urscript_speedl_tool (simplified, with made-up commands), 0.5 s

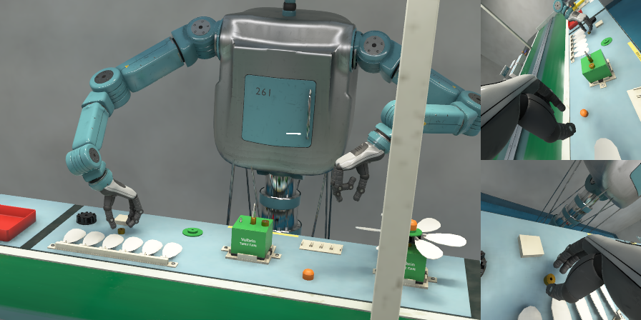R -284 779 1800, 0 100 0, 88 0 47, 30, tips 15 24 124, 24 69 125, 6 69 125. L 285 607 1617, 0 100 -1, 97 0 25, 16, tips 15 -25 124, 16 -68 125, 7 -44 74. Base. Camera 810, 1 31 95, 100 -5 0

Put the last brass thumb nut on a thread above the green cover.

right: speedl(in_tool([0.000, 0.000, 0.024, 0.00, 0.00, 0.00]), a=5)
right: rq_move(176)
right: set_thumb([0.000, 0.000, 0.000])
right: set_index([0.000, 0.000, 0.000])
right: set_middle([0.000, 0.000, 0.000])
left: speedl(in_tool([0.000, 0.000, 0.000, 0.00, 0.00, 0.00]), a=5)
left: rq_move(215)
left: set_thumb([0.000, 0.000, 0.000])
left: set_index([0.000, 0.000, 0.000])
left: set_middle([0.000, 0.000, 0.000])
set_base([0.000, 0.000, 0.000])
